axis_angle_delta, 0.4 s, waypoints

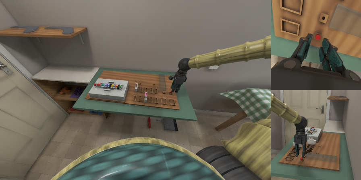R 590 -456 82, 0 0 -100, 94 -35 0, 32. Base. Head -12 46. Camera 129 -18 628, 68 -14 -72, -21 -98 0

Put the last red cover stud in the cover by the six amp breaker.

position: 0.3 -0.2 -3.5; rotation: 0.04 0.05 1.00 0.5
base: 0.0 0.0 0.0
